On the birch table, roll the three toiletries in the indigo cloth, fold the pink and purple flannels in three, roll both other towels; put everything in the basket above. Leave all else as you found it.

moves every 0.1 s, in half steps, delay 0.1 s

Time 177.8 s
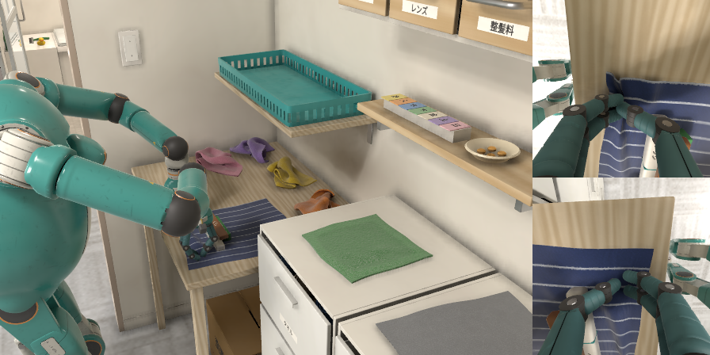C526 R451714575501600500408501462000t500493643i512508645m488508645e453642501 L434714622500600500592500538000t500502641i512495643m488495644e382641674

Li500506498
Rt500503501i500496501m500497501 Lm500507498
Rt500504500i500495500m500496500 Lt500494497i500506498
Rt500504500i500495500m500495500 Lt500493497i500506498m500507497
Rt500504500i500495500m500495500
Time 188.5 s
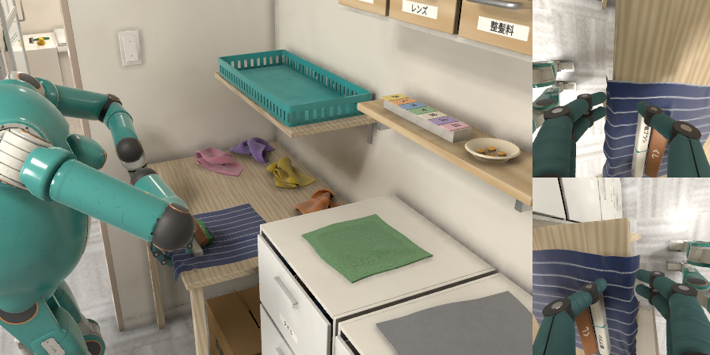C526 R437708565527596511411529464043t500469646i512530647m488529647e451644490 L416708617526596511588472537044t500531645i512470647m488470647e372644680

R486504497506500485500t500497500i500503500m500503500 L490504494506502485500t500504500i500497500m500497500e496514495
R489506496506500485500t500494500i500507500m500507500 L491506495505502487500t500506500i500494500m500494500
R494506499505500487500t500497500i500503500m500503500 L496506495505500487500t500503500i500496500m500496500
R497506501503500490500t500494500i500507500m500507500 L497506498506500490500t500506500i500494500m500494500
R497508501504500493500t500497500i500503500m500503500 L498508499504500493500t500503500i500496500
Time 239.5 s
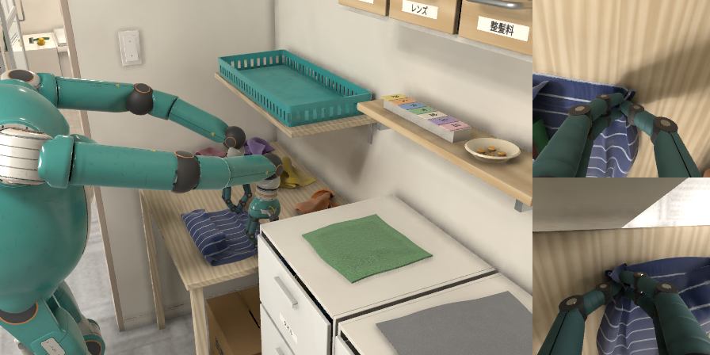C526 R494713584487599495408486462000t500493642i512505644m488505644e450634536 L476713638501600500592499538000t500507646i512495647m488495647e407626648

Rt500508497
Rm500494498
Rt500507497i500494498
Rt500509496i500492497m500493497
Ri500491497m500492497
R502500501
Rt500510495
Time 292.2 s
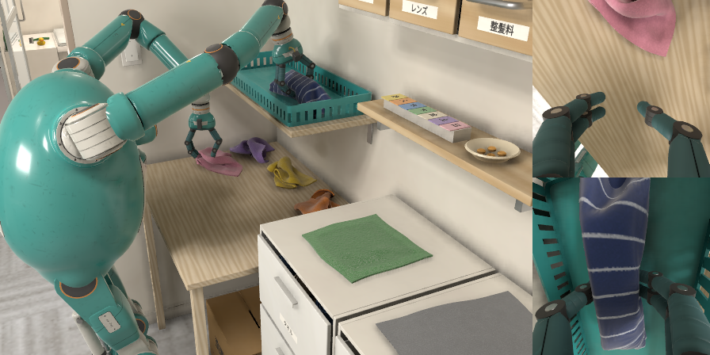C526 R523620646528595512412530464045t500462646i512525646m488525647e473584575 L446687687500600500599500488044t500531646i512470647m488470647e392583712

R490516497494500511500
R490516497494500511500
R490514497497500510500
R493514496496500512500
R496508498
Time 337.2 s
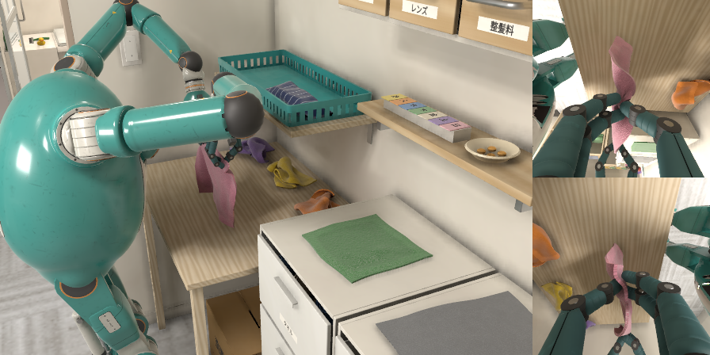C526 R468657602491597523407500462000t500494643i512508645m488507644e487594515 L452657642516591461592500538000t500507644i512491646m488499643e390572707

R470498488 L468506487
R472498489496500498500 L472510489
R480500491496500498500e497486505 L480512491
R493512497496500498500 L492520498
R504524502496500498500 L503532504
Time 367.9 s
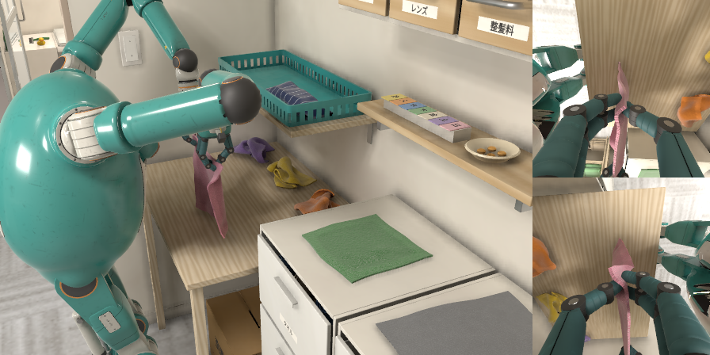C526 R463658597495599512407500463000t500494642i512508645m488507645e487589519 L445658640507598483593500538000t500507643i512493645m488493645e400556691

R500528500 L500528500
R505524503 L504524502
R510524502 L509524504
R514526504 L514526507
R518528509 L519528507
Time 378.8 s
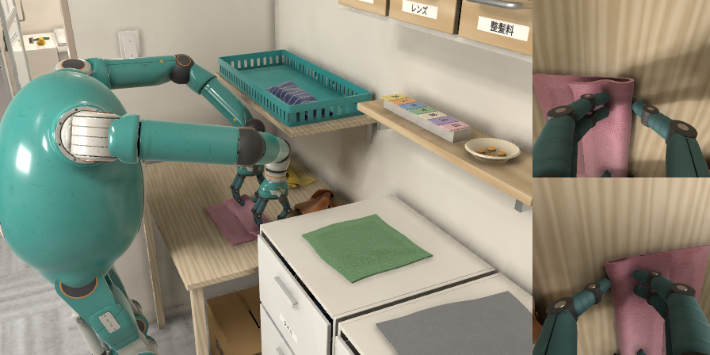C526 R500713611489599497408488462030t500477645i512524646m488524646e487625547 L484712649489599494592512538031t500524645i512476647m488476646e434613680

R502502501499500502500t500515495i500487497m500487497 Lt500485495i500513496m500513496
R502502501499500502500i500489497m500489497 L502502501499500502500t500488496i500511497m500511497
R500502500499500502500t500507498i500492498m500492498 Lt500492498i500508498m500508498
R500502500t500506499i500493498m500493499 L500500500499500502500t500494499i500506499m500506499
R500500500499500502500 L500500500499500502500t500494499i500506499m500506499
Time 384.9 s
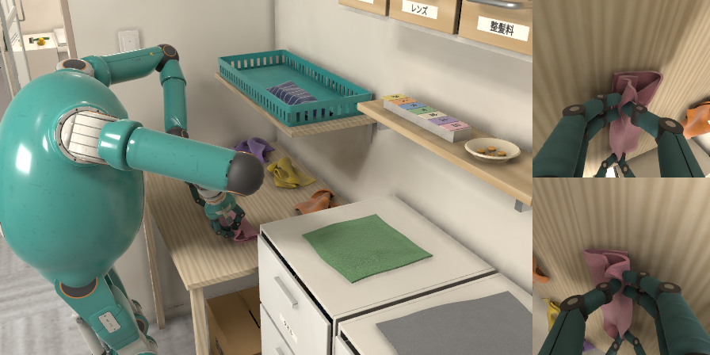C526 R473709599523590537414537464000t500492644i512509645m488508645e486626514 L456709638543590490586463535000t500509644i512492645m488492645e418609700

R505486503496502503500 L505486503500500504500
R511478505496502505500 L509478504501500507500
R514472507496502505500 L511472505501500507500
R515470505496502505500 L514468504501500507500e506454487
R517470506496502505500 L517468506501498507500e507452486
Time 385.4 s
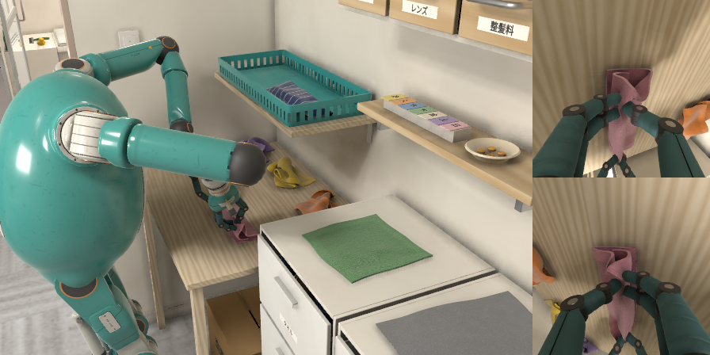C526 R475703600520592534412532465000t500492644i512509645m488508645e488619515 L459703639538592491588468535000t500509644i512492645m488492645e420600698

R522470510493500506500 L523470508500498509500e509450482
R525474512492500507500 L524474509499500511500e509452480
R529476514493502506500 L530476512500500509500e509456476
R533480514493502506500 L533482514502498510500e511460472
R535488514492500507500 L536488513501498512500e515468469
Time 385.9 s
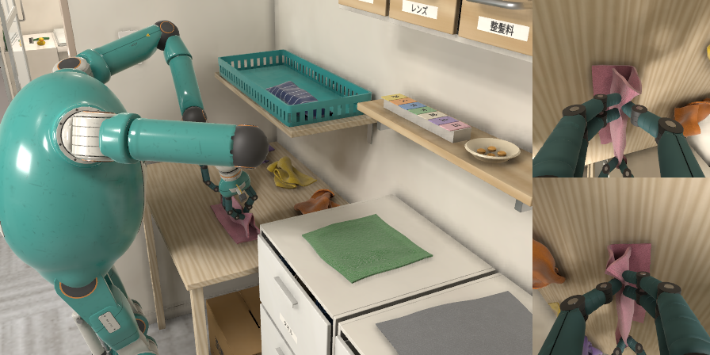C526 R483696603516595527410525464000t500492644i512509646m488508645e489611519 L466696642530595492590475536000t500509644i512492645m488492645e422587692

R537494515492500507500 L538496514499498511500e517480473
R533498514492502507500 L533498514500500509500
R525500512493502506500 L526498510502500510500
R513504506 L512502503
R501510498e500498504 L500510500e505504494
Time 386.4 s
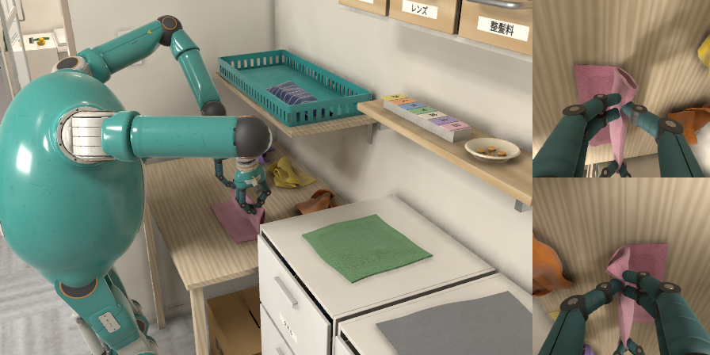C526 R490695606511597521409518463000t500492644i512509646m488508645e490610524 L474695645522597492591482537000t500509644i512492645m488492645e426585687

R495514497 L495514497e504504495
R496512498 L495512497e504506497
R498508499 L496510498e503506499
Le500502500
R500500500
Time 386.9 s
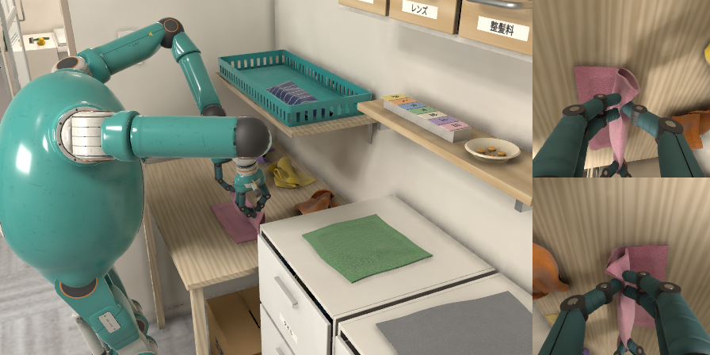C526 R489698606511597521409518463000t500492644i512509646m488508645e490610525 L473698644522597493591482537000t500509644i512492645m488492645e426586686

hold
hold
R500500500
hold
R496500498 L496500500499500497500
R489504495504500497500 L489504499498500495500
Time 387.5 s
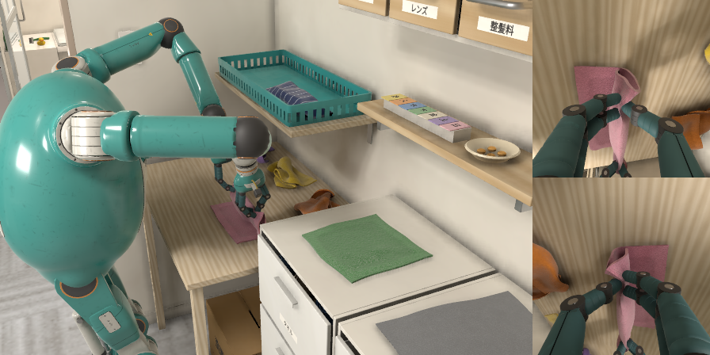C526 R489698606511597521409518463000t500492644i512509646m488508645e490610525 L473698644522597493591482537000t500509644i512492645m488492645e426586686

R480508491506498496500 L482506496496500494500e488518525
R475508488508498497500 L477508493497500492500e484528534
R473510487506498496500 L475510492497500492500
R475510488506498496500 L477508492500500491500
R477512489506500496500 L476512491499500493500
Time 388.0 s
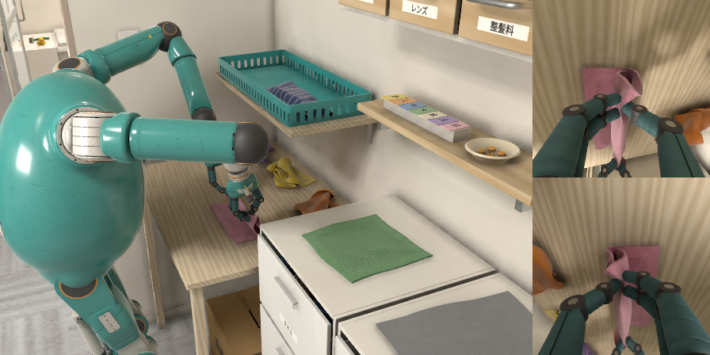C526 R483700603514595527410523463000t500492644i512509646m488508645e489613520 L467700643529595490590477537000t500509644i512492645m488492645e423592693

R478512490506500496500 L477514492497500492500
R480514491507498494500 L479514492500500491500
R479514492506498492500 L479514492502502492500e492526512
R480516491505500494500 L482514491500502491500e493528510
R484516492505500494500 L483516494501500489500
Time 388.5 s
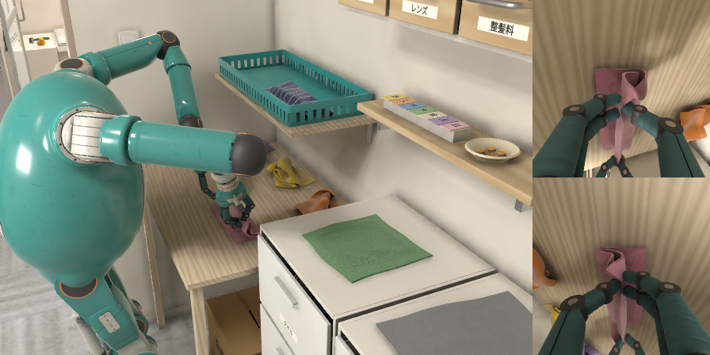C526 R478703600518593533412530464000t500492644i512509646m488508645e488618516 L462703640536593490588470536000t500509644i512492645m488492645e420599698

R486518493506498492500 L483520494502500492500
R485518495506498492500 L485518495502500492500
R487520494505500494500 L487518494502500490500
R489518495505500494500 L490516498502502490500
R493510497503500493500 L493512497501502494500
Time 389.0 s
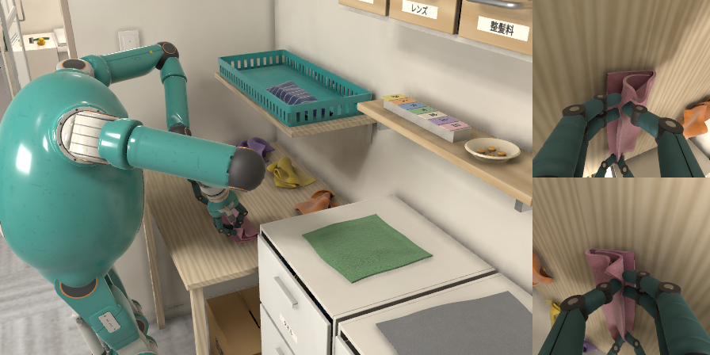C526 R474708599524590537414537465000t500492644i512509646m488508645e487625514 L458708639543590491585462536000t500509644i512492645m488492645e418608700

R496504498 L496506498500500496500
hold
hold
hold
R500500500499500502500t500510495i500491496m500492497 L500498500501500503500t500489495i500508497m500508497
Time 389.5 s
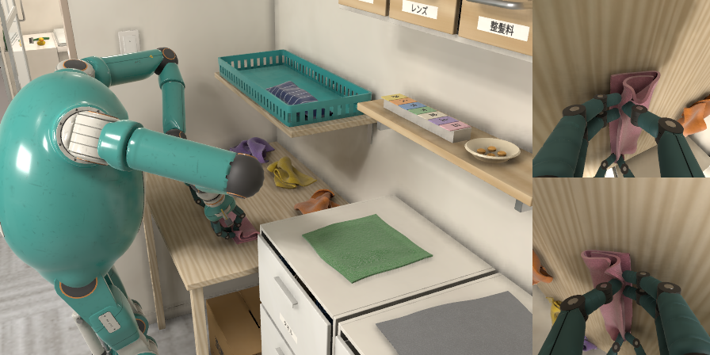C526 R473710598526588538415540465000t500492644i512509646m488508645e486627514 L457710638547588491584459535000t500509644i512492645m488492645e417612701

R498498499498500504500t500509496i500491497m500493498 L498498499500500504500
R498498499498500504500t500506498i500494498m500495499 L496498498499500506500t500493497i500505498m500505498
R496498498498500504500t500498500i500501500m500502500 L496498498499500506500t500501499i500498500m500498500
R495498497496500503500t500493501i500505501m500506501 L495498497500500504500t500506501i500494501m500493501e508486493
R493496497496500505500t500492502i500506501m500506501 L493498497500498504500t500507501i500492501m500492501
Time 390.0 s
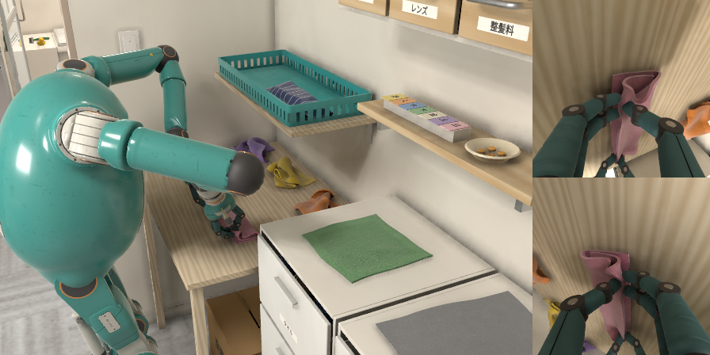C526 R472709598524590537414537465004t500490644i512510646m488510646e487626514 L456709638542590491586463535004t500511644i512490646m488490645e419609700

R490496498497500507500t500489502i500509501m500510501 L491496496498498508500t500510502i500489502m500489502
R488494497496500509500t500494500i500505500m500505500 L489494495498500510500t500506501i500494501m500494501
R488490497493500510500t500493500i500508500m500508500 L489490495498500513500t500507500i500493500m500493500
R493488497493502510500t500498500i500503500m500503500 L491488496498500513500t500503500i500497500m500497500
R504482502491502509500t500494500i500507500m500507500 L503480499500500513500t500506500i500494500m500494500
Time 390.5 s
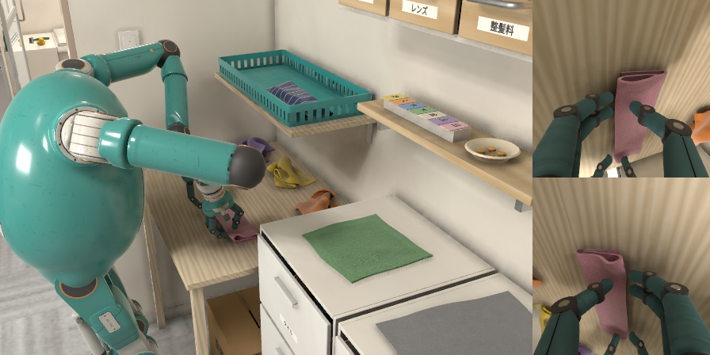C526 R469707597516593532411528463024t500479646i512520647m488520646e488622516 L453707637534594490589472536025t500522645i512480647m488480646e420604698

R513474506487502509500t500496500i500504500m500504500 L514474504501498516500t500504500i500496500m500496500
R523470513487502509500t500493500i500507500m500507500 L523470507503498517500t500507500i500493500m500493500e520438467
R527474517487502509500t500497500i500503500m500503500 L531474508504498515500t500503500i500497500m500497500e521442461
R531486519487502509500t500495500i500506500m500505500 L536486508504498515500t500505500i500495500m500495500e521460461
R533498520488500507500i500504500 L537500511504498515500i500496500m500496500e521478466
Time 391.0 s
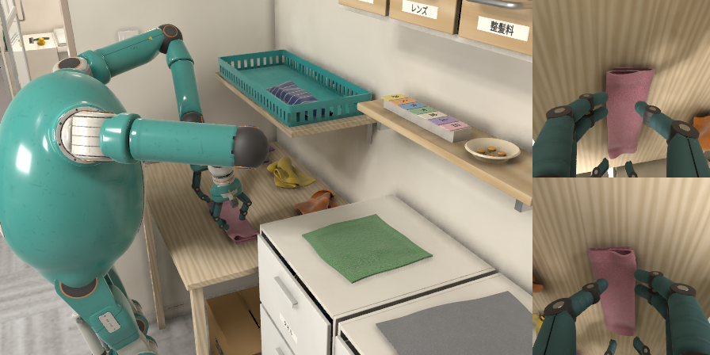C526 R475701600509598520409516462037t500472646i512526647m488527647e489613523 L460700639520598493591484537038t500528646i512473647m488474647e425590690

R535506519488500507500t500495500i500505500m500505500 L537508511504498515500t500504500i500495500m500495500e523496471
R535506519486502507500 L537508511504498515500t500503500e519506478
R527506517486502507500t500496500i500504500m500504500 L531506508504500515500t500504500i500496500m500496500e515512483
R520504514488500507500 L522504506502500514500e513512486
Ri500502500 L510502502t500502500
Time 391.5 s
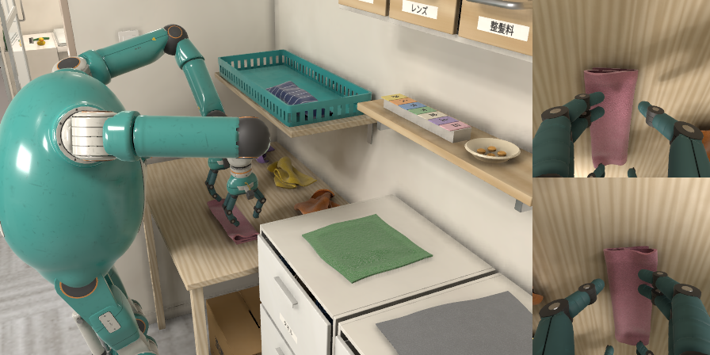C526 R483702604502600508408505462047t500467646i512532647m488532647e490613531 L468702641507600496592495538048t500533646i512468647m488468647e429591684

R502502501 L502502501501500503500
R503498499
hold
hold
hold
R503510499496502505500 L500510500499500506500
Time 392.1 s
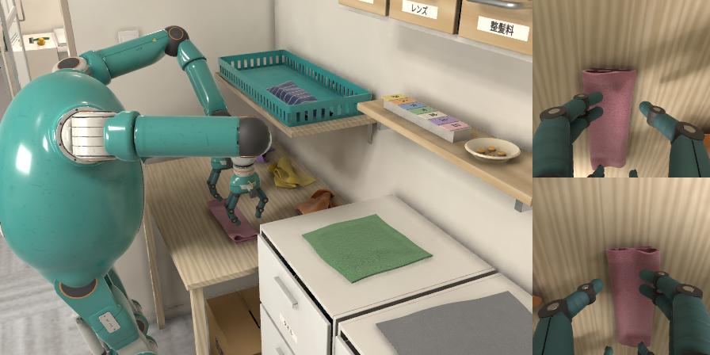C526 R484702605501600507408504461049t500466646i512533647m488533647e490613533 L469702642505600497592497538050t500534645i512467647m488467647e430592683

R504520500491502509500 L503518499499500511500
R504528500490500513500 L503526499498500513500
R504528500490500511500 L502528501498500513500
R503524499494500508500e496512518 L502524501498500510500
R500520500497500505500 L500518500499500506500
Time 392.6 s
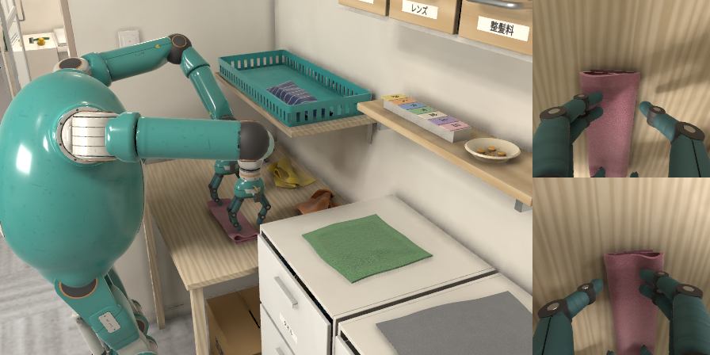C526 R484708605493600500408494462049t500466646i512533647m488533647e489617537 L469708641496600496592506538050t500534645i512467647m488467647e432599682

R499514502498500504500 L500514500498500504500
R498516499498500504500 L500514500498500504500
R502510501498500504500 L502510501498500504500
R502506501498500504500 L502508501498500504500
R500504500 L500504500
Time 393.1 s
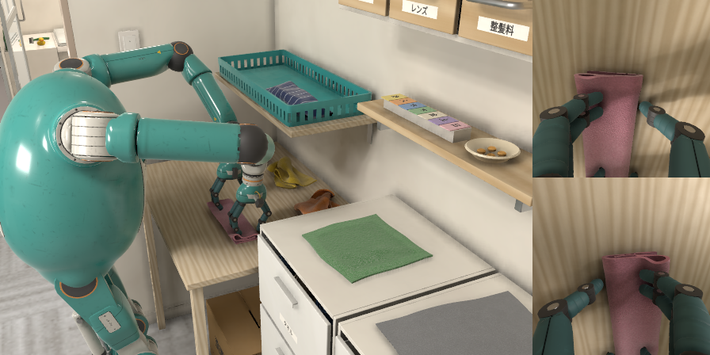C526 R484712605488599497408488463050t500466646i512533647m488533647e489620540 L469712642490599494592511538050t500534645i512467647m488467647e433604682

hold
hold
Rt500502500i500498500m500498500 L500502500500500500500t500498500i500502500m500502500
R498502499500500500500t500507499i500495499m500495499 Lt500493499i500506499m500505499
Rt500501500i500499500m500499500 L498502499499500502500t500499500i500501500m500501500
R498504499500500500500t500506499i500495500m500495500 L498502499t500494499i500505499m500505499
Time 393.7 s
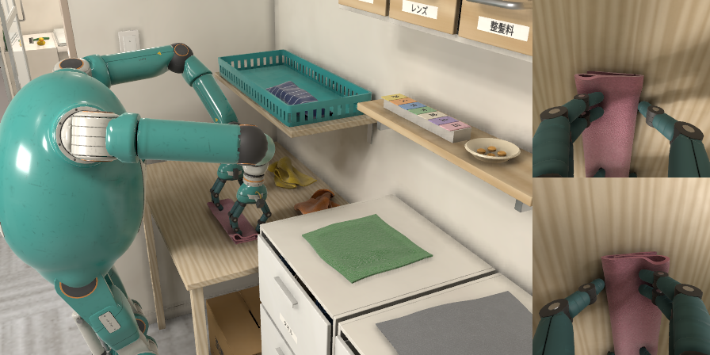C526 R484712605487599497408487462045t500469645i512531646m488531646e489620540 L469712641489599493592513538045t500531645i512469646m488469646e433605682

Rt500510498i500490499m500491499 Lt500489498i500509499m500509499
R498504499499500502500t500516495i500486497m500487497 L498502499t500484495i500514497m500513497
Rt500515496i500486497m500487497 L498502499500500500500t500485496i500513498m500513498
R499504497t500512497i500488498m500488498 L498502499499500502500t500489497i500512498m500512498
R499502497500500500500t500508499i500491499m500490499 Lt500492499i500509499m500509499
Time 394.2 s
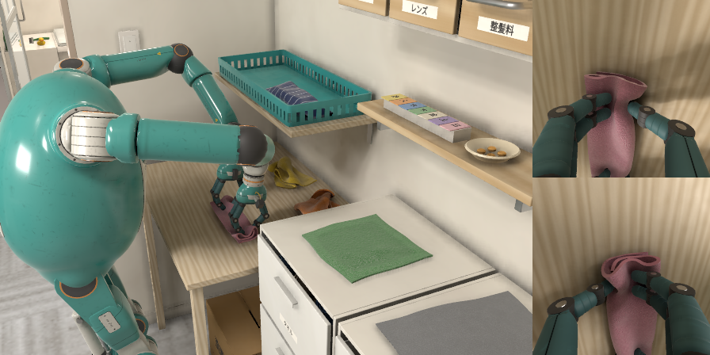C526 R483713604486599496408485462016t500486641i512519644m488519644e489621540 L468712641488599493592514538017t500515641i512481644m488481644e433605682

R499504497499500502500t500506499i500492499m500491499 L498502499499500502500t500493499i500508499m500508499
R499504497498500504500t500506499i500491499m500492499 L498502499498500504500t500493498i500508498m500508498
Rt500506498i500492498m500493498 Lt500492498i500508498m500508498
R498504499499500502500t500507498i500492498m500493498 L498504499499500502500i500508498m500508498
R498504499498500504500t500507498i500492498m500492498 L498504499500500504500t500492498i500508498m500508498
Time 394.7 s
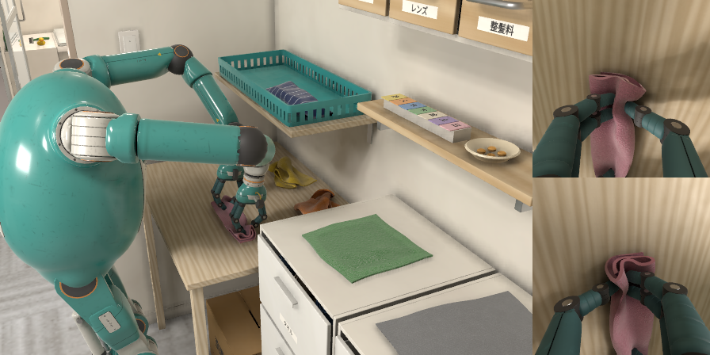C526 R483713604483599495409483462007t500489641i512514644m488514644e488621540 L467712641486599492591516537011t500512642i512485645m488484644e433606682

Rt500507498 Lt500492497i500509498m500509498
R499504497499500502500t500508498 L498504499498500504500t500491497
R499504497i500492498m500492498 Li500509497
Rt500509497 Li500509497m500509497
Ri500491497
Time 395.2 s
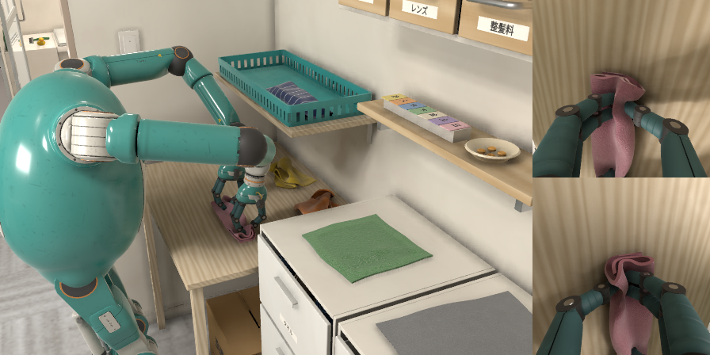C526 R483712604482598495409481462006t500490643i512513646m488512645e488622540 L467712641483598491591519537009t500512643i512486646m488485646e433607682

Rt500508497i500492497 Lt500490497i500510497m500510497
Rt500506498i500493498m500494498
Rt500504499i500494499m500495499
Rt500507498i500493498m500493498 Lt500490496
Rt500510496i500490497m500491497 Lm500511497
Ri500490496m500490496 Li500511496
Rt500511495 Lm500511496
Ri500490496 Lt500489496
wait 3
R499504497 L497504501501500498500
R499500497501500494500 L497500501503500495500
R499494497502500490500 L498494499504500491500
R497484496503502488500 L498484499505500489500
R496474498505502489500t500510496 L497476501505500489500i500511496m500511496
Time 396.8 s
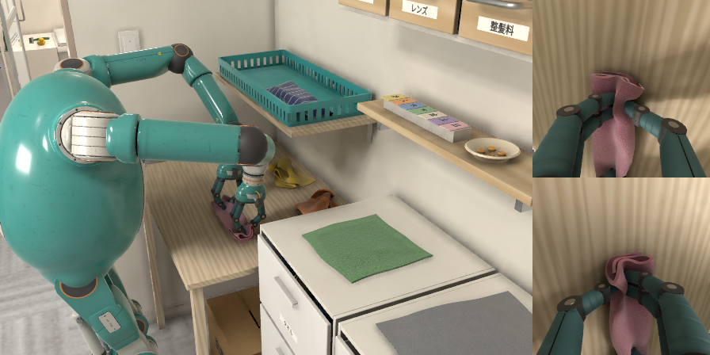C526 R483711604486599496408486462004t500490643i512512645m488511645e489619538 L467711641488599493592514538009t500512644i512486646m488486646e433603682

R496468498505500489500 L497468501505500489500
R496464498505500489500 L498464499505500489500t500488495
R496454500505500489500i500490497m500491497 L497454501505500489500
R495440502506500492500e502454486 L495442502504500491500m500511496
R494428504506500492500t500511495e501446485 L492428503503500493500
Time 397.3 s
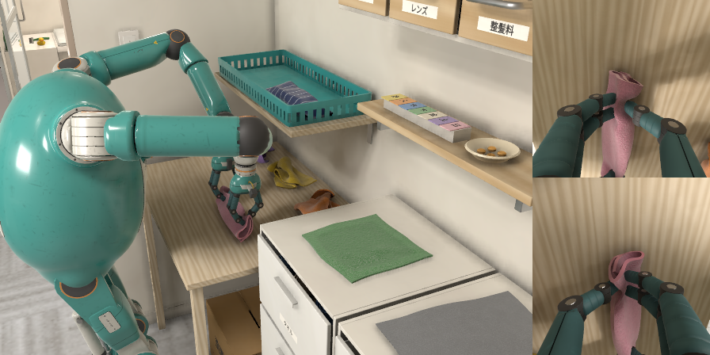C526 R482700604497600501407498462004t500490643i512511645m488511645e490610534 L467700641499600498592502538009t500512644i512487645m488486646e430589683

R491420505506500492500i500490496 L491420505503500493500
R490420506505500494500t500512495m500491497 L491418505504500491500i500511496e470430503
R493428506507500494500 L491428505506500492500
R494446504508498493500m500491496 L494446504506500492500t500487494
R496466503505498494500i500490496m500490496 L496466503505500494500
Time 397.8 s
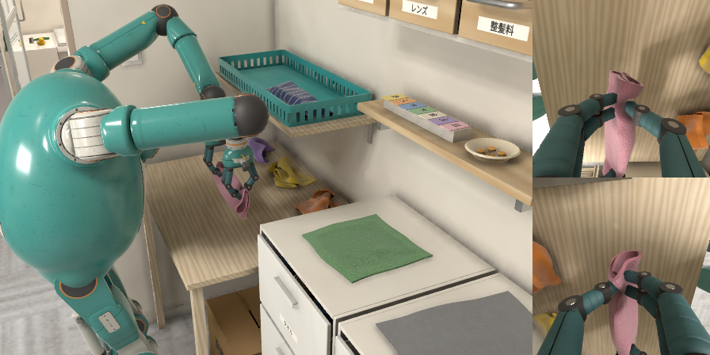C526 R480679605504600508408507463003t500490644i512511646m488510646e489597529 L464679642507600502592492538009t500513644i512488645m488487646e422572684

R499486502502500496500i500489496 L497486501
Rt500513494
hold
hold
hold
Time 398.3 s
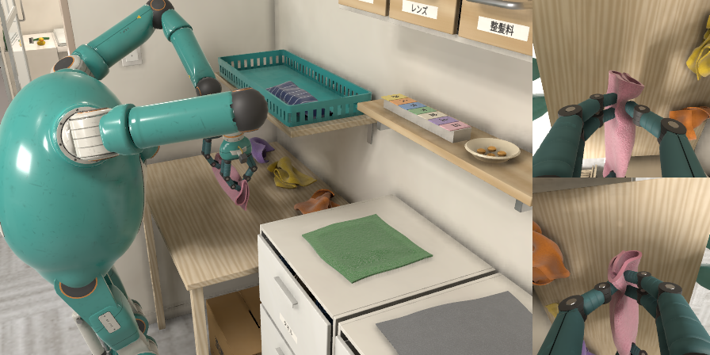C526 R480676606507599510408510462003t500490644i512511646m488510646e489596529 L464676642509599504592490538008t500513644i512488645m488487646e421571684

hold
R499492502503500499500 L499492502502500496500
R498480504506500496500 L498480504503500495500
R496464505507498494500 L497464507505500494500
R494452508507498494500e494468490 L495452511505500494500
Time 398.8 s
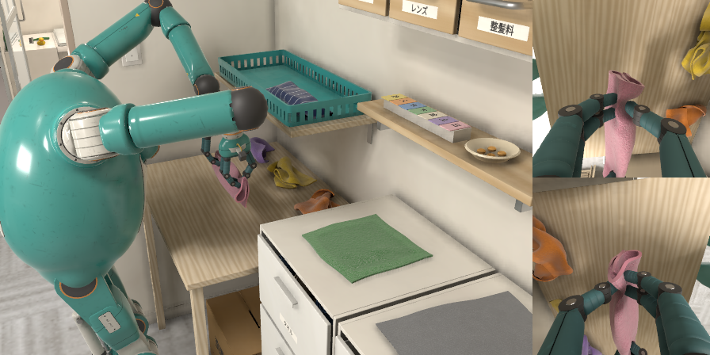C526 R479672606509599513408514462003t500490644i512510646m488510645e489594528 L464671643513599506592486538008t500513644i512488645m488487646e418567684

R494436513509500495500e490460493 L494438513504500495500
R492428516506500496500 L493428514504500495500
R492420516506498496500 L491420518504500495500
R491414518506498496500 L491416520504498495500
R491412520506500496500 L491412520504498495500e442460510
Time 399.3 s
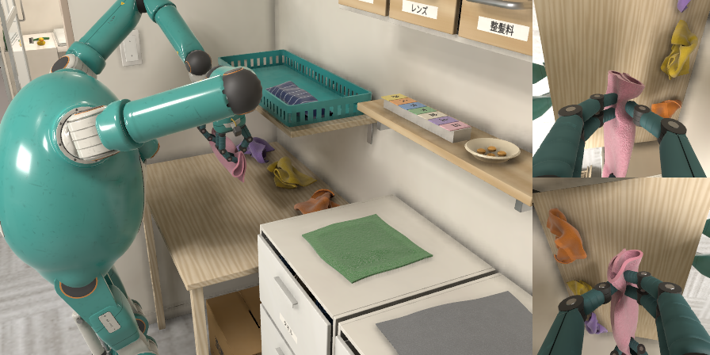C526 R477651611513597520410520462003t500490644i512510646m488510645e486583526 L462651648518598510590479538008t500513645i512488645m488487645e405557688

R491414520507500494500 L491414520505500494500
R491418520507498494500 L492418523507500494500
R492422521506498496500e484462506 L492424523506500496500
R495424524510498494500e484462506 L493424523505500494500
R496424527511498490500e484464506 L496422527507498490500
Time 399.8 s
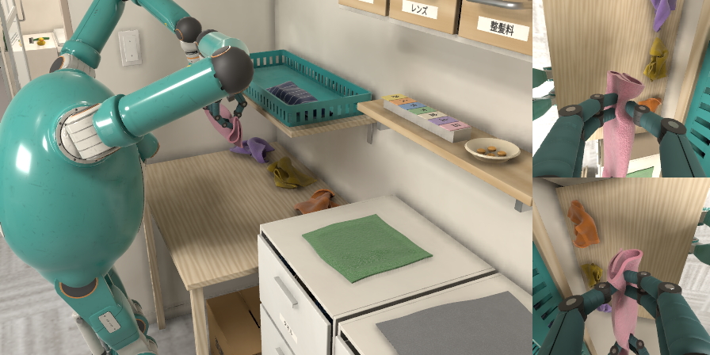C526 R475628617518594528411528463003t500490644i512510646m488510645e481572527 L460628654524596515589472536008t500513645i512489645m488488645e391549690

R499422530511498490500e484468510 L501420531508498488500
R503412535511498490500e482466514 L503414535509500486500
R508416539511498490500e483470521 L507416541508500488500i500509497
R513422544511496490500e486476524 L510422545507498490500
R515426547511496490500e485476526 L513426546508498488500e476506513
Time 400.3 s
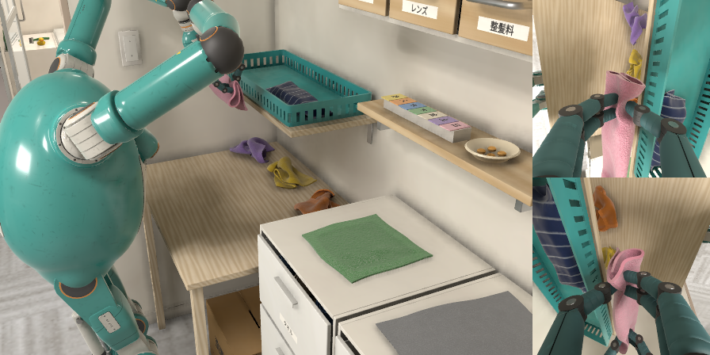C526 R476605627526589538415540465003t500490644i512510646m488510645e477564532 L461605665534592522585460535008t500513645i512489645m488488645e379547693

R514438549511498490500 L514438549508498488500e482514520
R514456549511498490500 L515456552508498488500m500510497
R515468552512496488500 L515470552509498486500
R519488553512496488500 L516490554508500488500
R523496555512496488500 L522496557508500488500t500485493i500509497
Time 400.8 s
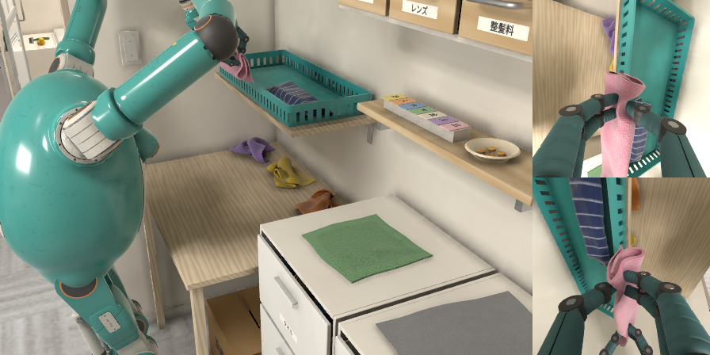C526 R481593641533581548421551467003t500489644i512510646m488510645e475561541 L465594679543585529579449533008t500514645i512489645m488489645e374551698

R526500561511496490500 L525500563507500486500
R528502567511496490500 L528500567505500485500
R533502571511494490500 L531500570504500486500
R537500571512494488500 L534502574506500487500e497514512
R540500570512496488500 L538502573506500487500
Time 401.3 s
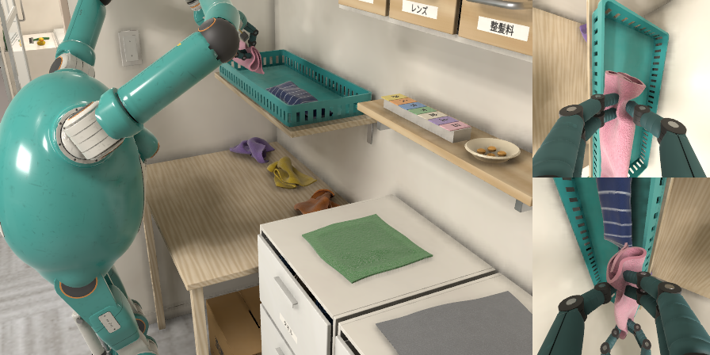C526 R489593660537573558428562469003t500489644i512510646m488509645e475565553 L474594698553578533572438530007t500514645i512490645m488489645e372556703

R541500568514496489500 L542500571506500487500
R543502567513494491500 L543504569506498487500
R546502566511494490500e494522546 L544502565507500486500
R552506567510496489500e489524552 L550506568504500486500
R559510568510496489500e485534559 L555512570503502488500e531514504
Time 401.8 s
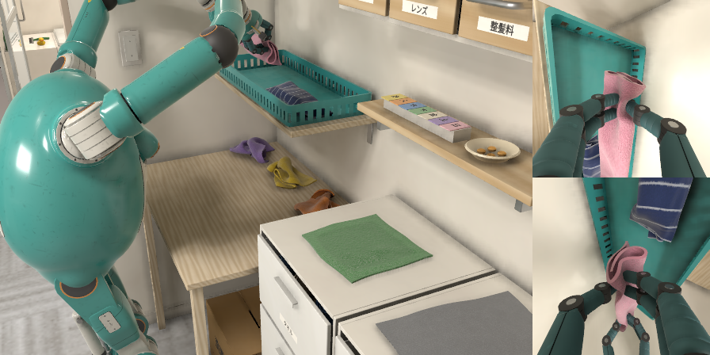C526 R502594679541563567435571473003t500489644i512510645m488509645e473572567 L486594717562570536565429527007t500514645i512490645m488489645e376561705

R562514569509496491500 L562516569503502488500
R562518565509496491500 L564522566502502487500
R553524552509496491500 L551524551502502487500
R537516535509496491500 L534514536503502488500
R518504518507498494500 L516504517
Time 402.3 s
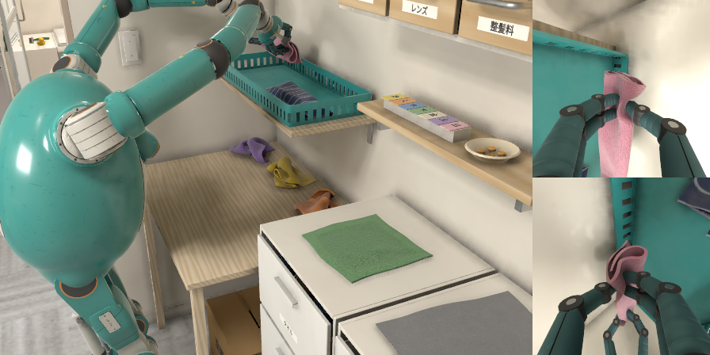C526 R516599694542555572441577476003t500489644i512510645m488509645e467582582 L500599732569563536558422524007t500514645i512490645m488489645e385565706

hold
hold
R501502498 L500502500
hold
hold
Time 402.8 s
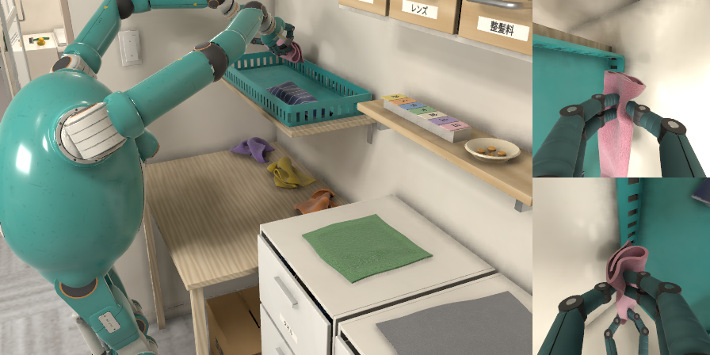C526 R517599695543553573443579477003t500489644i512510645m488509645e466584584 L502599733570561536557421523007t500514645i512490645m488489645e386566706

hold
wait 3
R503512504501498498500 L504512502501500498500
R508526506504496497500 L506524505
R513542510504496497500 L511540510501500498500
R516548512504496497500 L515548510502500496500e513510502
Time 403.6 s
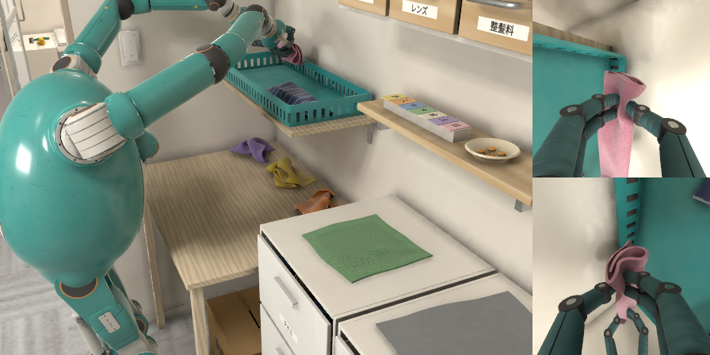C526 R519603696542551575444580477003t500489644i512510645m488509645e467588584 L503602734571560537556420523007t500514645i512490645m488489645e387568707

R513550510504496497500 L514550509502500496500
R510544507503496499500 L510544507
R503534504 L503534504498500499500
R499526502497502501500 L499524502497502501500
R496520498496504503500 L496520498496502503500
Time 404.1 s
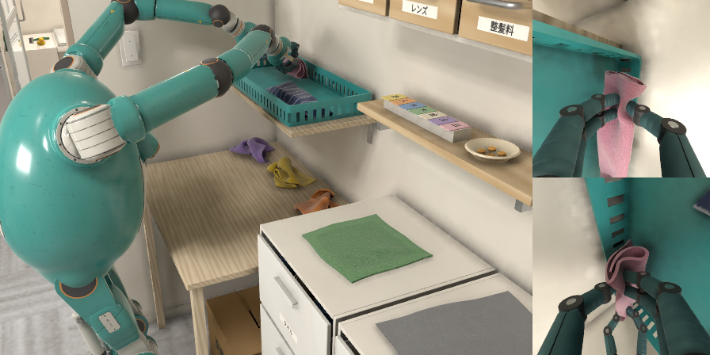C526 R521614698541550577445581477003t500489644i512510645m488509645e468595585 L505614736572560536555420523007t500514645i512490645m488489645e389571708

R495520497496504505500 L495518497498502504500
R493518497493506506500 L493518497497502507500
R486516496490508506500 L486518496494502508500
R481514493488510507500 L483516494494502508500
R477514493488510507500 L479514492495502511500
